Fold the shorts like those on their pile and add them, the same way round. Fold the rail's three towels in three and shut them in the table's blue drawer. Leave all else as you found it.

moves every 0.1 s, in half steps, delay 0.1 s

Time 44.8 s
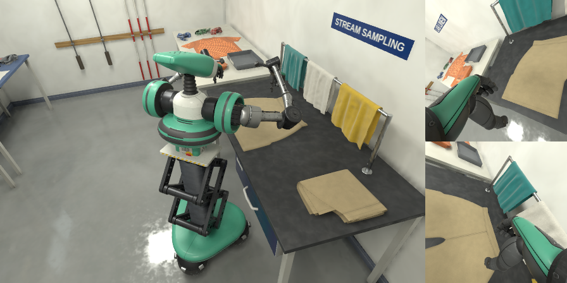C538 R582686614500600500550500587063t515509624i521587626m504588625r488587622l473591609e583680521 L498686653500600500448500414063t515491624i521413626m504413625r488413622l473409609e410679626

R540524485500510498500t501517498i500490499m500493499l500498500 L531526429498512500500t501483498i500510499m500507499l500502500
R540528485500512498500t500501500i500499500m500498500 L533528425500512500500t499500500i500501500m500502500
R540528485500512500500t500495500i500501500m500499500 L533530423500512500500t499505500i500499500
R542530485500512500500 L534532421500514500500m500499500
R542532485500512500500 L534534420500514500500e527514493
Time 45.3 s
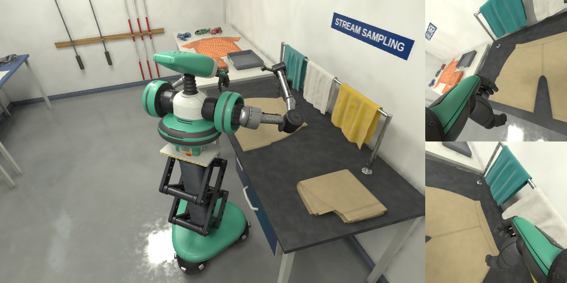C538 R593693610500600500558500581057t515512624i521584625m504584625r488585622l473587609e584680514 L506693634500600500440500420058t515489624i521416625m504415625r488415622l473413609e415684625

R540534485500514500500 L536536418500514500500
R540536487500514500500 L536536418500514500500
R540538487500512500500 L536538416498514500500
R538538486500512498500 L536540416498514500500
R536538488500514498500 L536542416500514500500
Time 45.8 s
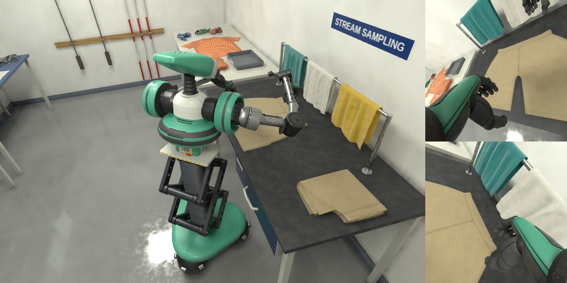C538 R604702607500600500567500574059t515509624i521584625m504584625r488585622l473587609e584681508 L516703612500600500430500428060t514491624i521416625m504416625r488415622l473413609e423689622

R533540490500514500500 L534542418500514500500
R533540492500512500500 L534542418500516500500
R531542492500512500500 L534542420500518500500e536514482
R529544491500512500500 L534542421500520500500
R529544491500512500500 L531542423498520500500
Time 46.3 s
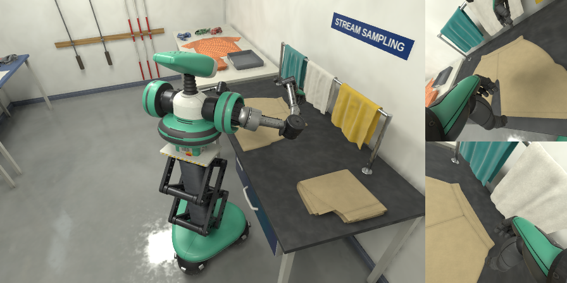C538 R613713604500600500575500566059t515509624i521584625m504584625r488585622l473587609e584683505 L525714591500600501421500439060t514491624i521416625m504416625r488415622l473413609e434694617

R527546493500510498500 L531544425498522500500
R525544495500510498500 L529544429500522498500
R523544495500510500500 L526544433500520498500
R521542494500510500500 L526544435500520500500
R519542494502510500500 L526542439500520500500
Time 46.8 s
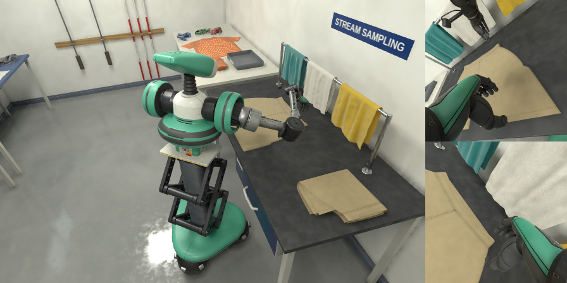C538 R619725602500600499581501558059t515509624i521584625m504584625r488585622l473587609e583686504 L532726572500600500411500455060t514491624i521416625m504416625r488415622l473413609e442699611

R517542496502510500500e498506500 L523540442498518500500
R516538498500508498500 L521538446498516500500
R514534498500508498500 L520534452500514498500e520506482
R512532497500508500500 L517530456500514498500
R510530497500506500500 L515528461500512500500
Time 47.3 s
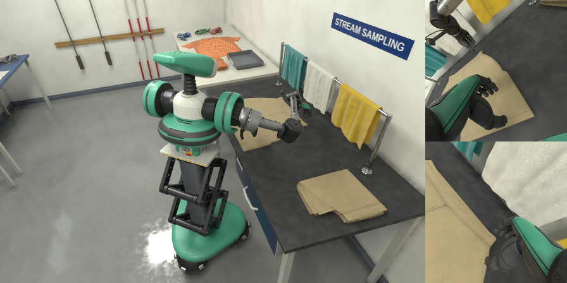C538 R624736602500600500586500552059t515509624i521584625m504584625r488585622l473587609e582688505 L538736558500600501405500469060t514491624i521416625m504416625r488415622l473413609e449702605

R508524499500504500500 L512524467498510500500
R504514500 L507514479
hold
R498500500 L500500500
hold
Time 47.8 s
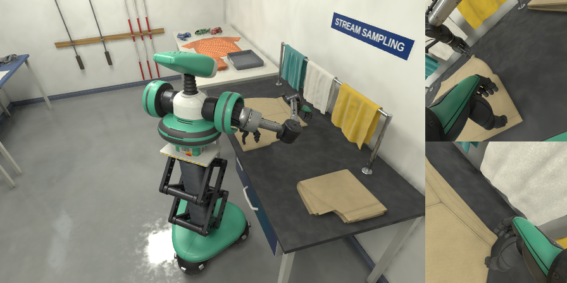C538 R625740602500600500587500549059t515509624i521584625m504584625r488585622l473587609e581690506 L540740552500600500403500475060t514491624i521416625m504416625r488415622l473413609e451703602

hold
R498506500 L502508502
R496514500500502500500 L502516502
R496522502 L503524504502502500500
R494522501 L503526504e493514491
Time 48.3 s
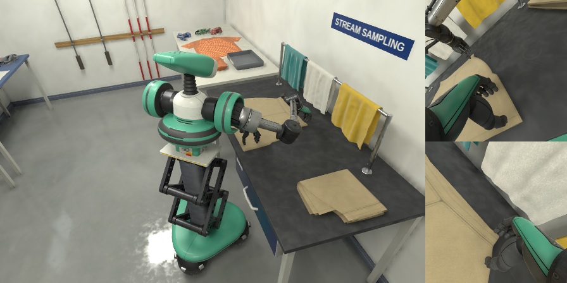C538 R625742601500600500587500549059t515509624i521584625m504584625r488585622l473587609e581691506 L541742552500600500403500475060t514491624i521416625m504416625r488415622l473413609e451704602

R494522501 L503526504e490522487
R494518501 L502520502e490522487
L500512502e493514491
hold
R500500498 L500500500
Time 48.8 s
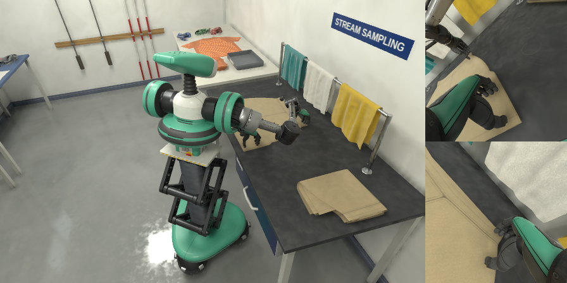C538 R623746602500600500587500549059t515509624i521584625m504584625r488585622l473587609e580692507 L542747553500600500403500476060t514491624i521416625m504416625r488415622l473413609e449708599

hold
hold
R500502500 L500502500
R500504500 L500506500
R500506500 L498508500
R500506500 L498506500
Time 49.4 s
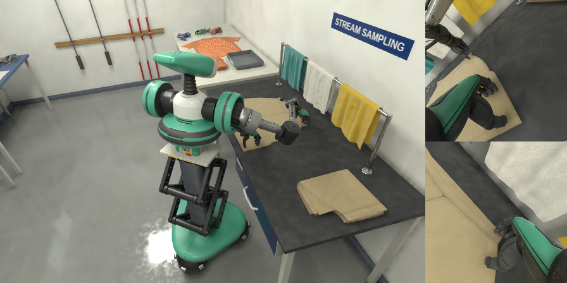C538 R624747602500600500587500549059t515509624i521584625m504584625r488585622l473587609e580692506 L542748553500600500403500476060t514491624i521416625m504416625r488415622l473413609e449708599

R500506500 L500506500
R500506500 L500506500t501500500
R500506500 L500506500m500500501
R500508500 Lm500499501
R500508500
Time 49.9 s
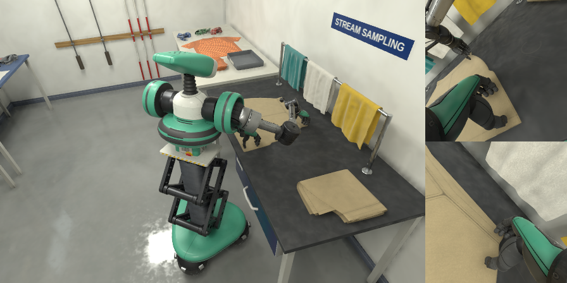C538 R624749602500600500587500549060t515509624i521584625m504584625r488585622l473587609e580693507 L542749553500600500403501476060t514491624i521416625m504416625r488415622l473413609e449709599

R500506500
R500504500
Rm500501500
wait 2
R500504500 Li501499500
R500506500m500500501 Lt502500501
Ri500501500
R500506500
R500508500 Lt502500500m500499500
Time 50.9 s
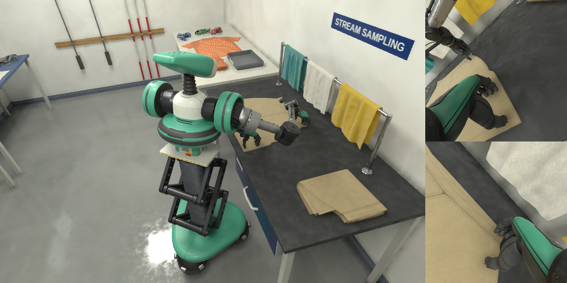C538 R624750602501600501587499549060t515509624i521584625m504584625r488585622l473587609e579694507 L542748553500600501403501476060t515490625i522415625m504416625r488415622l473413609e449709599

hold
Rm500501500 L500506500
Li499500500m500499501
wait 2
R500508500t500506500i500495500m500496500r500495500l500495500 Lt501496500i500505500m500505500r500505500l500505500
Rm500495500 Lt500496500
Ri500495500r500495500l500495500 Li500505500m500505500r500505500l500505500
Rt500505500i500495500m500496500r500495500l500495500 Lt500496500i500505500m500505500r500505500l500505500
Ri500495500m500495500r500495500l500495500 Lt500496500i500505500m500505500r500505500l500505500
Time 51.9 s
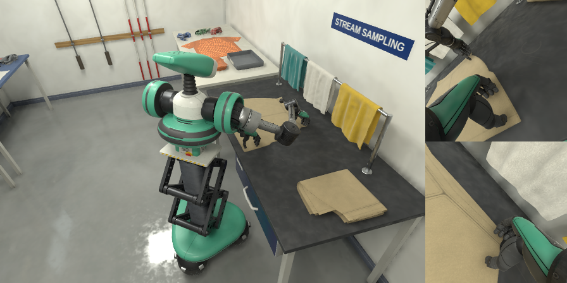C538 R624750602501600501587499549054t515511624i521581625m504580625r488580622l473582609e579694507 L542748553501600501403501476055t515489625i521419625m504418626r488420622l473418609e449709599

Rt500505500i500495500r500495500l500495500 Lt500496500i500505500m500505500r500505500l500505500
Ri500495500m500496500r500495500l500495500 Lt500495500i500505500m500505500r500505500l500505500
Rt500505500i500495500m500496501r500495500l500495500 L500508500i500505500m500506500r500505500l500505500
Rt500505500i500495500m500496501r500495500l500495500 Lt501495500i500505500r500505500l500505500
R500510498498500500500t500505500i500495500m500496500r500495500l500495500 Lt501495500i500505500m500506500r500505500l500505500
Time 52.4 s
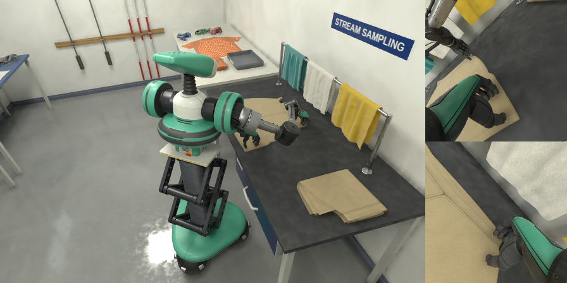C538 R624750602501600501587499549045t515515624i521575625m504575625r488572622l473573609e579694507 L542748553501600501403501476046t514485625i521424626m504423626r488428622l473427609e449709599

Rt500505500i500495500m500495500r500495500l500495500 L498506500t501494500i500506500m500506500r500505500l500505500
Rt500506500i500495500m500495500r500495500l500495500 Lt501494500i500506500m500506500r500505500l500505500
Ri500495500m500495500r500495500l500495500 Lt500494500i501507500m500506500r500505500l500505500
R500508498t500507500i500494500m500495500r500495500l500495500 Lt500494499i501507499m500507499r500505500l500505500
Rt500503500i500494500m500495500r500495500l500495500 L500508500t500494499i500508499m501507499r500505500l500505500
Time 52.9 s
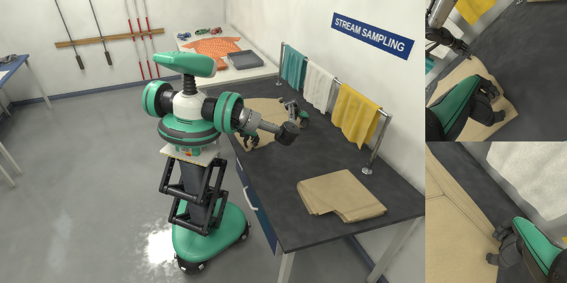C538 R624750602501600500587499549036t515517625i521569626m504567625r488564622l472565609e579694507 L542748553501600501403501476035t515479625i521430626m503429626r488436622l472435609e449709599

Ri500494500m500495500r500495500l500495500 Lt500495500i500508499m501507499r500505500l500505500
Rt500502499i500494500m500495500r500495500l500495500 Li500502500m500505500r500505500l500505500
Ri500494499m500495500r500495500l500495500 Lt500496500m500505500r500505500l500505500
Ri500493499m500495500r500494500l500495500 Lt500495500m500505500r500505500l500505500
Ri500494500m500495500r500494500l500494500 L498506500t500494500m500505500r500505500l500505500
